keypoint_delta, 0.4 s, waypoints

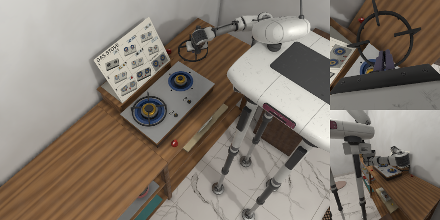R 104 1232 1175, -6 89 44, 99 -1 16, 6. Base. Camera 2263, -5 85 53, 100 6 0

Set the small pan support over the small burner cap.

R429532378514499505503500500 B500500500
